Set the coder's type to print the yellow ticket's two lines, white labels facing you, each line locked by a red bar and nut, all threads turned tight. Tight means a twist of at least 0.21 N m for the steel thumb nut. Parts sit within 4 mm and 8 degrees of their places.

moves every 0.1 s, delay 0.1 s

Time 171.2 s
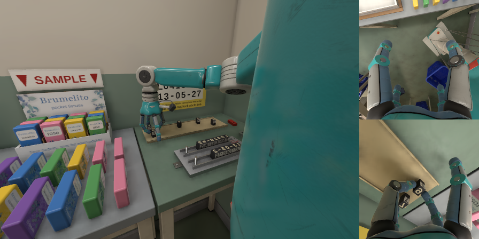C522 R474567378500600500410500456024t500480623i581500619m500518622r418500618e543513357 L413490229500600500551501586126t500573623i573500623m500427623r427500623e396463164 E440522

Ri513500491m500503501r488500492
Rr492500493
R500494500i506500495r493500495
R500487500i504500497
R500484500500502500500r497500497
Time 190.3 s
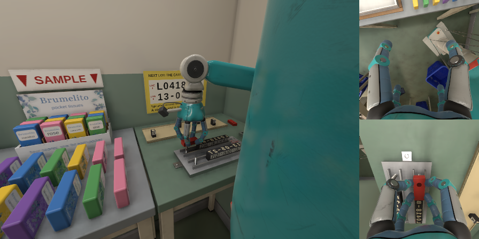C522 R510561348500600500536500593031t500478623i523500622m500523622r478500623e582516346 L413490229500600500551501586126t500573623i573500623m500427623r427500623e396463164 E440522

R502503500t500502499i497500499m500497499r504500499
R501504500t500501499i498500499m500498499r502500499
R501506499i499500500m500499500
R501507499m500498500
R501508500t500504499i494500498m500494498r507500498
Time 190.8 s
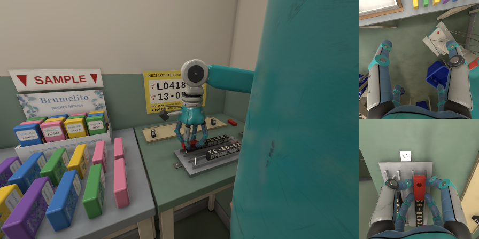C522 R510565348500600500537500593033t500478622i523500622m500524623r478500623e582518345 L413490229500600500551501586126t500573623i573500623m500427623r427500623e396463164 E440522

R500507500t500506498i490500496m500490496r510500496
R500506500m500490496
R500504500t500505498i492500497m500492497r508500497
Rt500504499i494500498m500494498r506500498
Rt500503499i495500498
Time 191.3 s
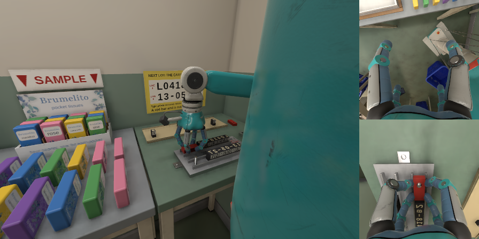C522 R510568348500600500537500593031t500478622i522500622m500522622r479500622e582519344 L413490229500600500551501586126t500573623i573500623m500427623r427500623e396463164 E440522

Rm500495498r505500498
Rt500502499i496500499m500496499r504500499
Rt500501499i497500499m500497499r503500499
Rt500501500i499500500m500499500r501500500
Rt500499500i501500500m500501500r499500500
Rt500498500i502500500m500502500r498500500
Rt500497500i503500500m500503500r497500500
Rt500496500i504500500m500505500r495500500
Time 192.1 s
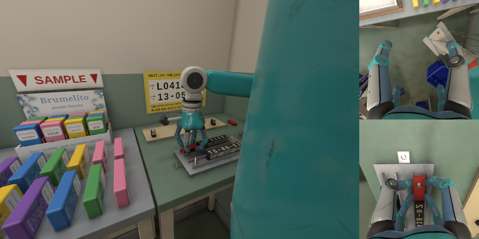C522 R510568348500600500537500593035t500476622i525500622m500524622r477500622e582519344 L413490229500600500551501586126t500573623i573500623m500427623r427500623e396463164 E440522

Rt500494501i506500501m500506501r493500501
R501500500t500493501i507500501m500507501r492500501
Rt500496500i507500501m500507501r492500501
Rt500499500i506500501m500507501r493500501
R501499500i500500501r498500500
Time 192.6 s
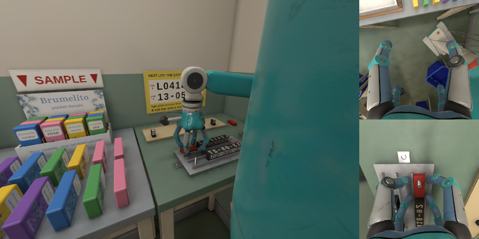C522 R510568348500600500537500593048t500469623i532500623m500530622r469500623e582519344 L413490229500600500551501586126t500573623i573500623m500427623r427500623e396463164 E440522

R500490499i498500500m500500501r501500500
R501483500m500497500r502500500
R504484504500498500500r502500500
R509489510500494500500
R518493519500489500500
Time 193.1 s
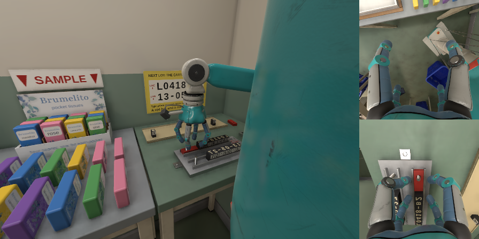C522 R511563350500600500535500594048t500470623i531500623m500531623r469500623e583517345 L413490229500600500551501586126t500573623i573500623m500427623r427500623e396463164 E440522

R526495527500484500500
R533497535500479500500
R538498542500475500500
R540499545501474500500
R541499545501474500500
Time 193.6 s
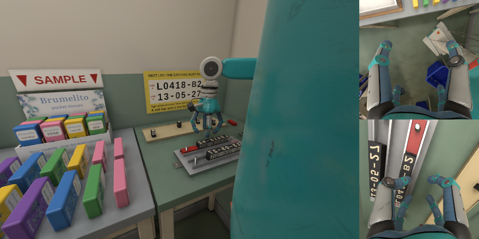C522 R530561370500600500494500600048t500470623i531500623m500531623r469500623e596503342 L413490229500600500551501586126t500573623i573500623m500427623r427500623e396463164 E440522

R541499544500473500500
R540499544500473500500
R540499544501473500500
R540499544501473500500
R540499544501473500500
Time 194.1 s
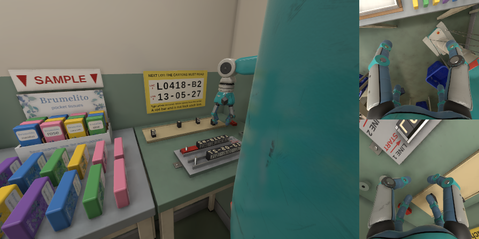C522 R550561392500600500451500587048t500470623i531500623m500531623r469500623e600498341 L413490229500600500551501586126t500573623i573500623m500427623r427500623e396463164 E440522

R539500544501474500500
R535503538501477500500
R529507531501480500500
R520508521500486499500
R512506513500492499500
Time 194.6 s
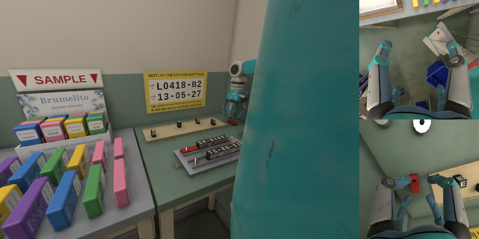C522 R569564413500600500419500559048t500470623i531500623m500531623r469500623e593499346 L413490229499600500551501586126t500573623i573500623m500427623r427500623e396463164 E440522

R506502506501496500500
hold
hold
hold
hold
hold
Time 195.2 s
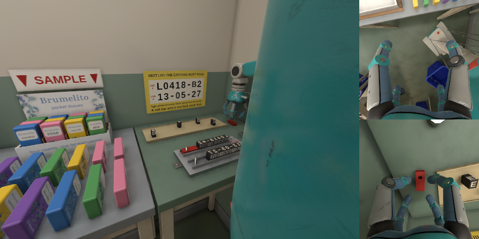C522 R570564415500600500417500556048t500470623i531500623m500531623r469500623e592499347 L413490229500600500551501586126t500573623i573500623m500427623r427500623e396463164 E440522

hold
R499504499500498500500
R498510499500497500500
R498514499
R499514499500499500500
R501511499
